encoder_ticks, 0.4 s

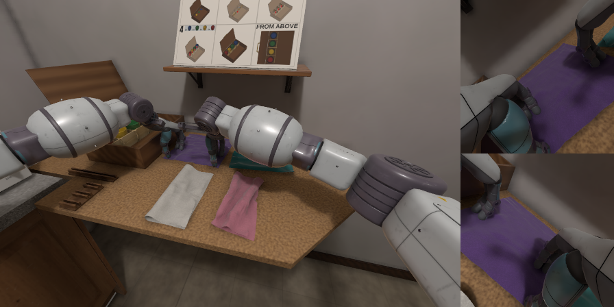R joints 113 8 -78 79 44 -84 66, 862 178 920, 1 -1 -100, 100 5 0, 54, tips 21 21 153, 30 96 154, 6 96 154. L joints 111 57 -75 85 74 -58 13, 888 374 920, 1 2 -100, -96 27 0, 55, tips 21 -20 153, 30 -96 155, 6 -96 154. Torso joints 355. Base. Head 10 32. Camera 246 14 1328, 84 14 -52, 17 -99 0
3329,2137,1162,2946,2548,1096,2795,54,21,21,153,30,96,154,6,96,154,3315,2694,1189,3016,2892,1383,2201,55,21,-20,153,30,-96,155,6,-96,154,355,0,0,2048,2159,2407

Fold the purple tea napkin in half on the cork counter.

3326,2136,1158,2944,2542,1101,2797,32,21,32,153,30,83,154,6,83,154,3311,2692,1187,3012,2890,1388,2202,45,22,-22,153,30,-94,155,6,-94,154,355,0,0,2048,2157,2407
